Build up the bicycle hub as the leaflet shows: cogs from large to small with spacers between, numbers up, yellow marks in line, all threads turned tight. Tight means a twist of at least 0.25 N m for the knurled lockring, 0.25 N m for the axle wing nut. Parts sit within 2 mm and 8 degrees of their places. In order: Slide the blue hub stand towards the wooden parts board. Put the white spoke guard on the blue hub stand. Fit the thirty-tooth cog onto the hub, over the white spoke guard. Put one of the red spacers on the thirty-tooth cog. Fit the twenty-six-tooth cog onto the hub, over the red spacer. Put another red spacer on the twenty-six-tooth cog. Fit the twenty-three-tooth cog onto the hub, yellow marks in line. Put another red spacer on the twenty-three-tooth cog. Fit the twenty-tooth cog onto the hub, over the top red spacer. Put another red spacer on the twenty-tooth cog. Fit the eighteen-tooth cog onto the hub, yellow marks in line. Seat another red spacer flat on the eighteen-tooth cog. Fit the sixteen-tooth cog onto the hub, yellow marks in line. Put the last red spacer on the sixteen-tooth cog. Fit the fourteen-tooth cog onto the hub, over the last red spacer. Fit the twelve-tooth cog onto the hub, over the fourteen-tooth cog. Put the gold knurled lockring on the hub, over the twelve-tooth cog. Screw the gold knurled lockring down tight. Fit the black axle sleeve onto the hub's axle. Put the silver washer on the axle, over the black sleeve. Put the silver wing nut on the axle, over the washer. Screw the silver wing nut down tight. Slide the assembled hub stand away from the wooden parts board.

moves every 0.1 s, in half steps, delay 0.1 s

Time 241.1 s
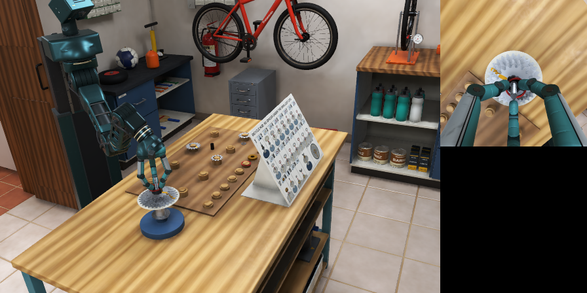C527 R437674532505598479404511527032t500483652i516509653m468518652e391663592

hold
hold
Rt500498500
hold
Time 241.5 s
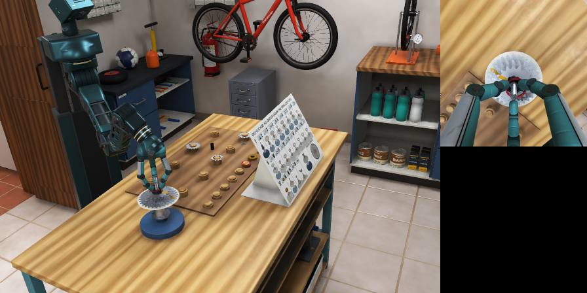C527 R437674532505598478404511527032t500482652i516509653m468518652e391663592

R500500500i499500500
Rt500500501
Rt500501500
Ri499499499
Rt500502499
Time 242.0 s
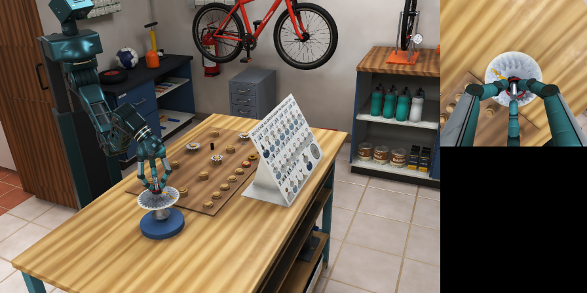C527 R437674532505598478404511527033t500481653i516509653m468518652e391663592

hold
Rt500501500
Ri501500500
Rt500499501
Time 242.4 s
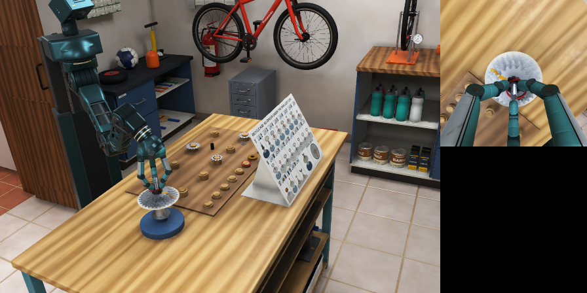C527 R437674532505598478404511527031t500483652i515508652m468518652e391663592

Rt500499500i501501501
R500500500497502504500
R502500499494502510500
R503498501494502510500
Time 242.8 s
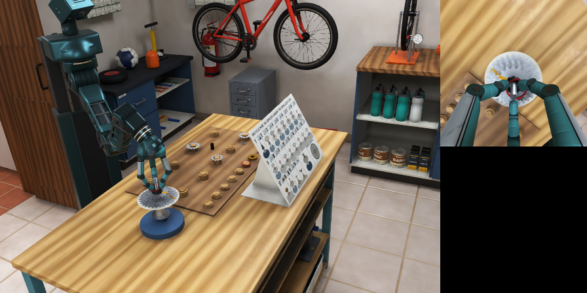C527 R437674532504597478404510528032t500482652i516509652m468518652e391663592

hold
hold
hold
Ri507504499
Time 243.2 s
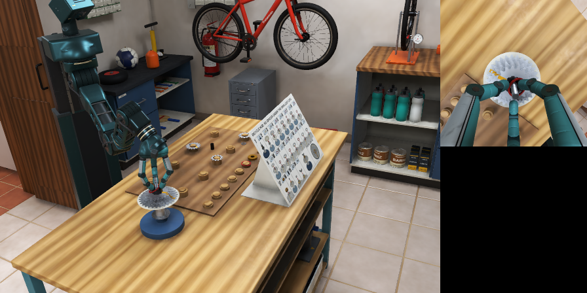C527 R437674532500597475404507528032t500482652i516509653m468518652e393662593

hold
Ri507504499
Ri509505500
Ri510506501
